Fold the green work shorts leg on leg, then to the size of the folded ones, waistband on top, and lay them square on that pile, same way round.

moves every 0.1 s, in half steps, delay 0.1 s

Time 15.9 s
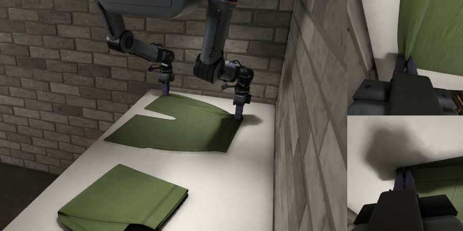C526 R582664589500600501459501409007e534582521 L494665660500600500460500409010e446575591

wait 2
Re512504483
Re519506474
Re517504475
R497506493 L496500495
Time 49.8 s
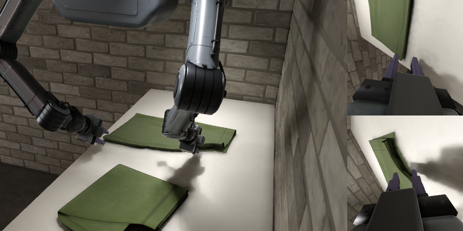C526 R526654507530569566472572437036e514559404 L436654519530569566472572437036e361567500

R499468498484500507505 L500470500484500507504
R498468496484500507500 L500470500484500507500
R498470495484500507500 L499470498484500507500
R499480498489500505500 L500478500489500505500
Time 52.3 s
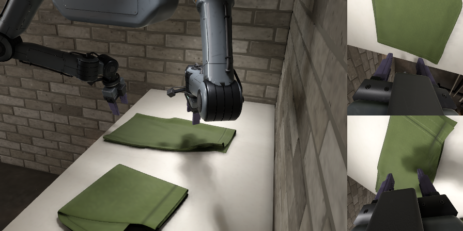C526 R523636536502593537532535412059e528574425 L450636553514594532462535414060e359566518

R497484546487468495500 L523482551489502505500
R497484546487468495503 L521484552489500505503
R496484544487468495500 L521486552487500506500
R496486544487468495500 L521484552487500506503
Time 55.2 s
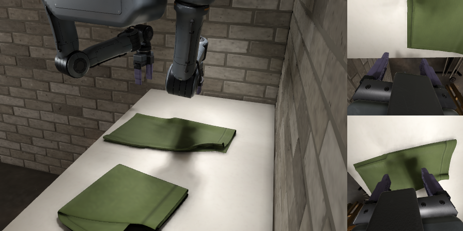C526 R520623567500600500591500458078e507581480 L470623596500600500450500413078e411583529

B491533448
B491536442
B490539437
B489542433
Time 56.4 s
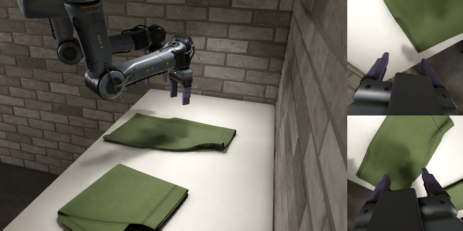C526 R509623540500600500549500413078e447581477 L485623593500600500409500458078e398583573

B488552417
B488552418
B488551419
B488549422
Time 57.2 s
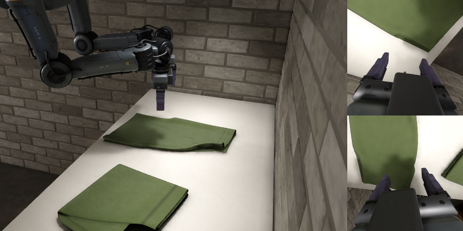C526 R489623528500600500503500400078e405581501 L493623585500600500400500506078e407583609

B490537440
B491535446
B491531451
B492527457
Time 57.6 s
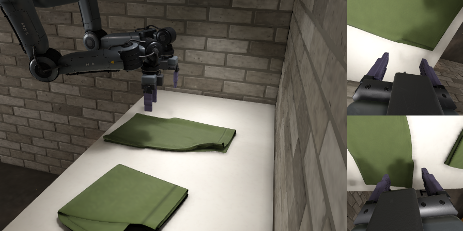C526 R481623526500600500484500401078e393581515 L495623581500600500403500525078e415583621

B494523463
B495520469
B495515475
B496511482
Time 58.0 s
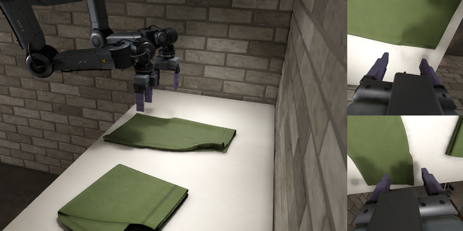C526 R475623525500600500472500404078e387581524 L496623579500600500407500536078e421583627

B498507489
hold
hold
hold
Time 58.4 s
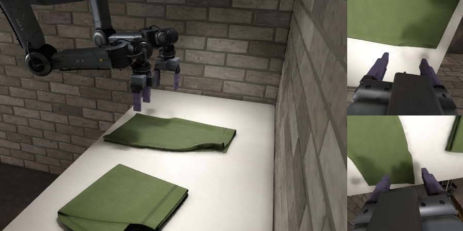C526 R474623525500600500469500405078e386581528 L496623578500600500408500539078e423583629

hold
hold
R504502500500494500500 L503504497
R507506501500486500500 L507508495
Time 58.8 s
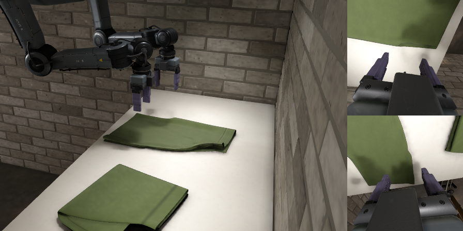C526 R474623525500600500469500405078e386581528 L496623578500600500408500539078e423583629

R509508501500482500500 L510510493
R512510502500482500500 L510514493
R513512501500480500500 L509516492
R512514502500476500500 L511518491
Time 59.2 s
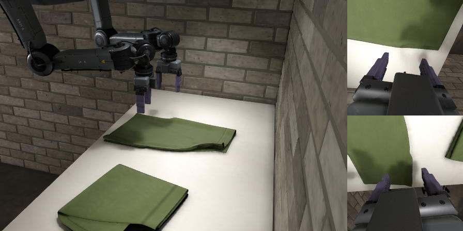C526 R476625525500600500482500402078e387580527 L498626576500600500408500539078e424582628

R512516502500474500500 L511518491500502500500
R513518501500474500500 L512520493
R513518501500474500500 L512522493
R512520502500472500500 L512522493
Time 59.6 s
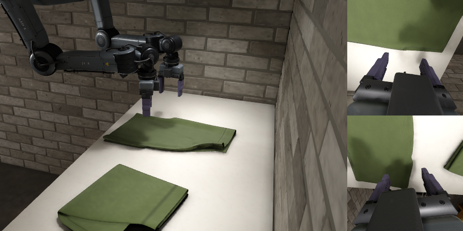C526 R479629525500600500502500400078e391579526 L501630575500600500408500540078e426582626

R512522502500470500500 L512524493
R513522501500470500500 L512524493
R512524502502470499500 L510526493
R511524500502470499500 L508526494500502500500
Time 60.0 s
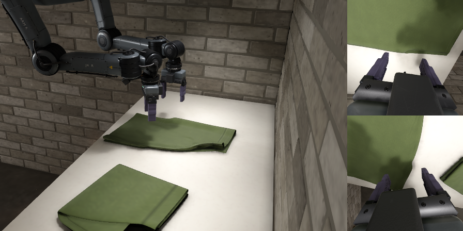C526 R481634526500600500524500403078e394578523 L503635573500600500408500540078e428582624

R509526501500468500500 L508526494
R509526501499468498500 L507526495
R509528501500468500500 L505526496
R506528499500470500500 L503526497
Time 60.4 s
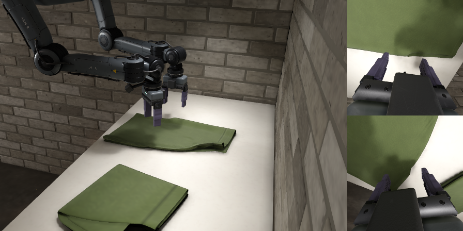C526 R483640526500600500547500412078e397577519 L505641572500600500409500541078e430581623

R508526499500470500500 L504526498
R504528498500470500500 L502528499
R504528498500470500500 L502526499
R504526498500472500500 L504524498
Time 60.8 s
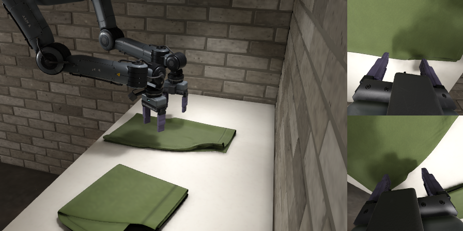C526 R485646526500600500566500425078e401576515 L506647571500600500409500541078e431581622

R504526498502472499500 L504524498
R504528498502474499500 L502526499
R502528499500476500500 L500524500
R504524500500476500500 L500522500
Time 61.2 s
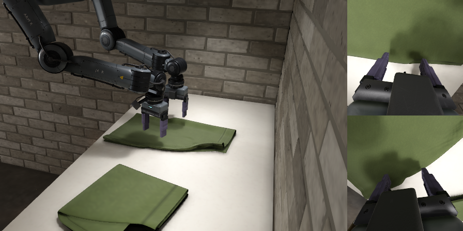C526 R485653525500600500582500442078e405573510 L506654571500600500409500541078e433580621

R502524499500478500500 L502520499
R502522499500480500500 L502518499
R500520500500484500500 L500516500
R500516500500486500500 L500514500
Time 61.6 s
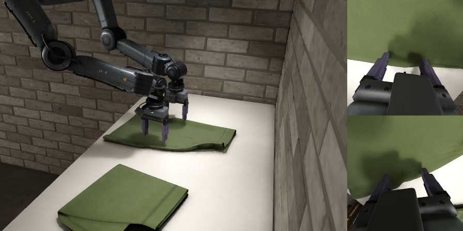C526 R486657525500600500589500454078e408571508 L506657571500600500409500541078e434580620

R500510500 L500508500
R500504500500496500500
hold
hold
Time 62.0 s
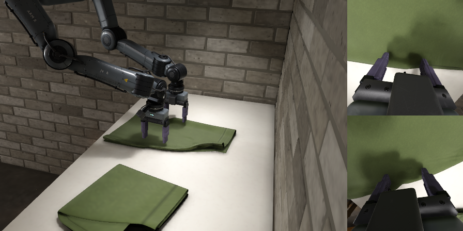C526 R486659525500600500591500460078e409570507 L506659571500600500409500541078e434580620

hold
hold
hold
R499500503 L498502501
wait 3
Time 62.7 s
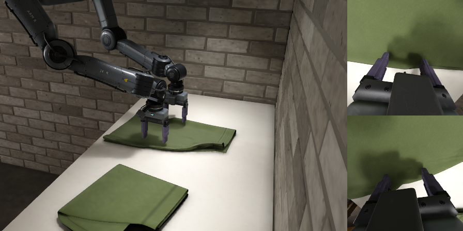C526 R486659525500600500591500459078e409570507 L506659571500600500409500541078e434580620

R500504500 L500504500
R500508500 L500506500
R502510499 L500510500
R503512501 L502512499
R501512502 L500512500
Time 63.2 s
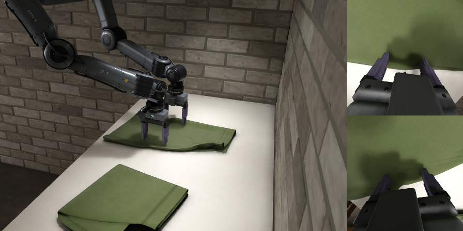C526 R486660525500600500591500459078e409570508 L506660571500600500409500541078e434580620

R501512502 L500512500
R500514500 L500512500
R500514500 L502512499
R500512500 L500510500
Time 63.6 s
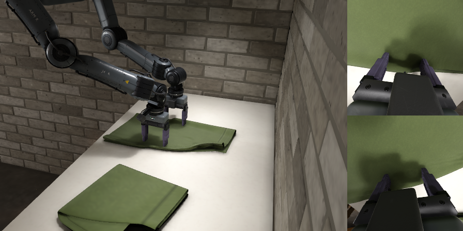C526 R486663526500600500591500459078e411569508 L506663571500600500409500541078e435579619

R501508502 L500508500
hold
hold
hold
R498504501502500499496 L498504501500500500496
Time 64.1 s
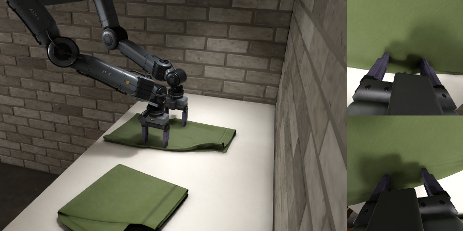C526 R486664526500600500591500460078e412569509 L506665571500600500409500541078e436579619

hold
hold
hold
hold
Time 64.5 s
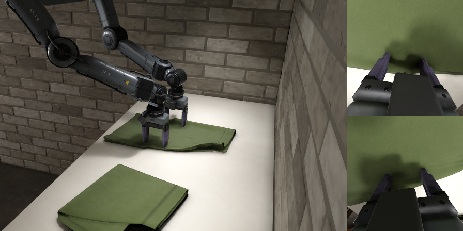C526 R486664526500600500591500460075e411569508 L506665571500600500409500541075e436579619

hold
R498506501500500500494 L498504501500500500494
hold
R496504500
hold
R496506500500500500495 L498504501500500500495
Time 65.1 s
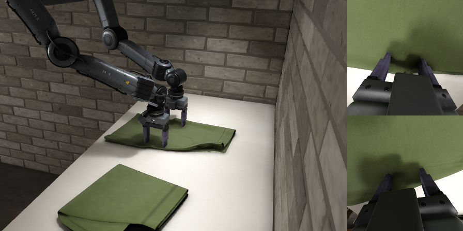C526 R486664526500600500591500460069e411569508 L507665571500600500409500541069e436579619

hold
hold
hold
R496504500498500501494 L496504502500500500495
hold
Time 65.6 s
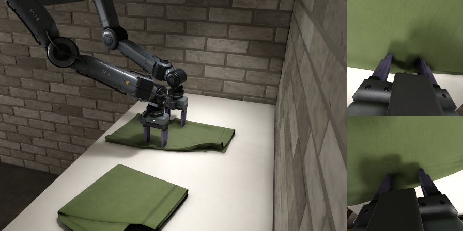C526 R486664526500600500591500460065e411569508 L507665571500600500409500541065e436579619

hold
hold
R496506500500500500495 L497504503501500502494
hold
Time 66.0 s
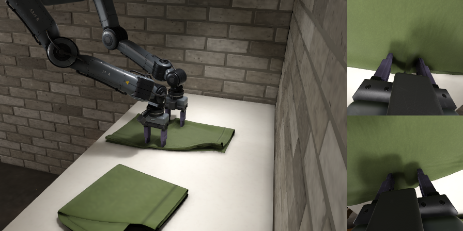C526 R486664526500600500591500460055e411569508 L506665571500600500409500541055e435579619

L498504501500500500500
hold
R497506499501500502494 L496504502500500500495
hold
R496504500500502500500
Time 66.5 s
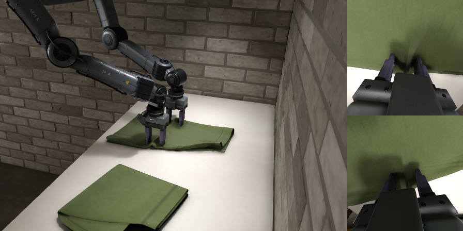C526 R486664526500600500592500460049e411569508 L507664571500600500409500541050e436579619

hold
R496506500500500500495 L497504503500500500494
hold
hold
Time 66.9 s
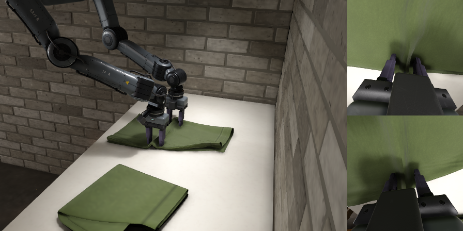C526 R486664526500600500591500459045e411569508 L507664571500600500409500541044e435579619

hold
R496506500500500500494 L498504501501500502495
hold
hold
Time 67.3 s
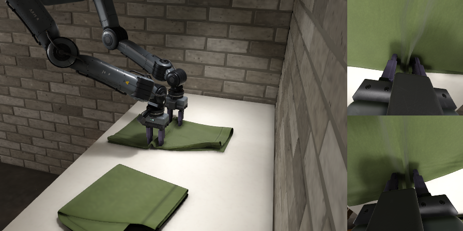C526 R486664526501600500591500459039e411569508 L507664571500600500409500541039e436579619

L497504503
R496506500500500500495 L497504503502500499495
hold
hold
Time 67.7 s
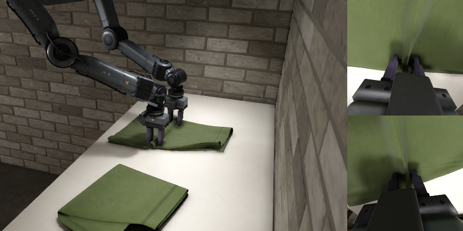C526 R486664526501600500591499459035e411569508 L507664571500600500409500541035e436579619

hold
R496506500499500503494 L496504502500500500494
hold
R497506499500500500500
hold
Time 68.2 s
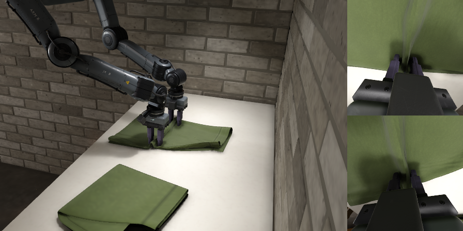C526 R486664526500600500591500459030e411569509 L507664571501600500409501541030e436579619

R496506500500500500494 L497504503501500502494
hold
R496506500
hold
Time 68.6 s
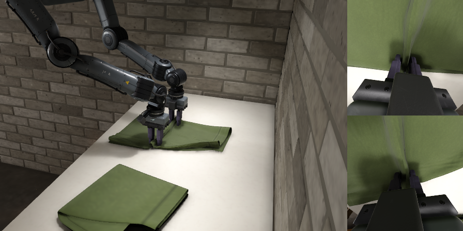C526 R487664526500600500591500459025e411569508 L507664571500600500409500541024e436579619

R496506500500500500494 L496504502500500500495
hold
hold
hold
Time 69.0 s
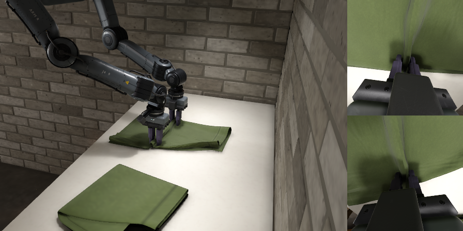C526 R487664526501600500591499460021e411569508 L507664571500600500409500541020e436579619

R496506500501500502492 L496504502501500502494
hold
hold
L496504502500500500500
R496508500500502500492 L497504503500500500493
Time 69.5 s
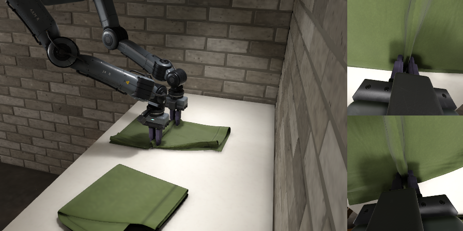C526 R487664526500600500592500460016e411569508 L507664571500600500409500541015e436579619

R496508500500502500492 L497504503500500500493
R495508498500500500494 L499504503500500500495
R495508498500500500494 L499504503500500500495
R495508498500500500494
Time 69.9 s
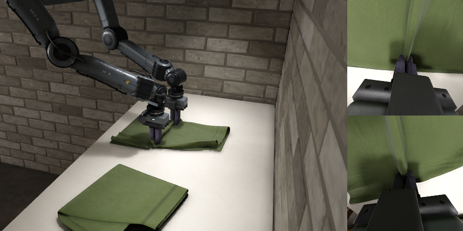C526 R487664526501600500591500459011e411569508 L507664571500600500409500541008e435579619

R495508498498500501494
R495508498499500503494
hold
hold
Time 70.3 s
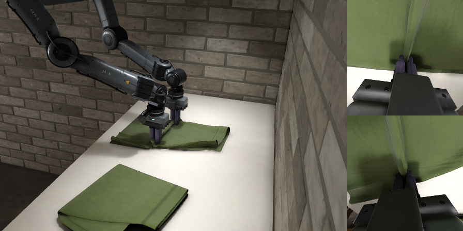C526 R487664526500600500592500460011e411569508 L507664571500600500409500541008e435579619

R495510498500502500500
hold
hold
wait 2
R495502498500500500500 L497498503
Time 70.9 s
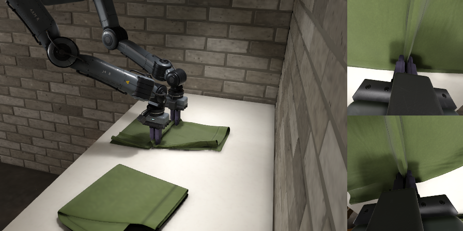C526 R487664526500600500591500459010e411569509 L507664571500600500409500541008e435579619

R495496498499500498500 L497490503499500498500
R495490498498500496500 L498484501498500496500
R495484498498500496500 L498480501498500496500
R497480499498500496500 L498478501498500496500
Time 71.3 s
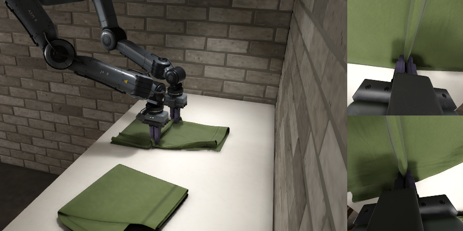C526 R486662526502600499591497459008e409570507 L506662571502600499409502541008e434580620

R499476498498500494500 L500476500498500494500
R499474498498500494500 L502474499498500494500
R499472498498500494500 L500472500498500494500
R500472500496502495500 L503470501499498494500
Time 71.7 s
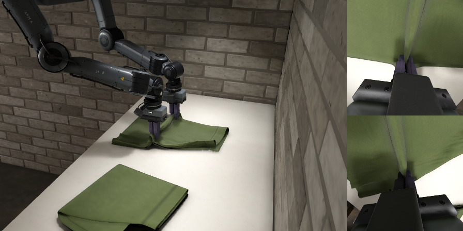C526 R486656526506600498591493460008e405572506 L506656571506600497409507541008e431581623

R500472500496500495500 L499472503498498494500
R500470500498500494500 L501472502498500494500
R499472498498500494500 L500472500498500494500
R499474498498500494500 L500474500498500494500
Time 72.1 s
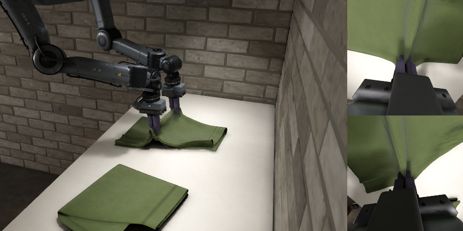C526 R486650526510599495591489459008e401574505 L506650571510599495409511541008e428582625

R501474497498500494500 L500476500498500494500
R500476500498500496500 L502476499498500494500
R500478500498500496500 L501478502
R500482500498500496500 L501482502500500496500
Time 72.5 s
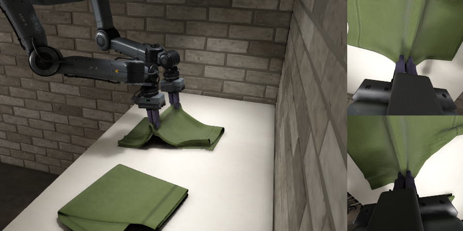C526 R486644526514599494590485460008e398575504 L506644571514599493410515540008e426582628

R501484497498500496500 L500484500
L501492502499500498500
R500498500
hold
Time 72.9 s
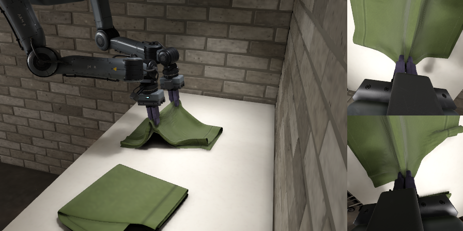C526 R486642526516598493590483460008e397576504 L506642571515599493410517540008e425582629

hold
R504490498497500499500 L504490498499500498500
R507480495497500497500 L507480497498500496500
R508474494498500496500 L509474496498500496500
R508474494498500496500 L511472495498500496500
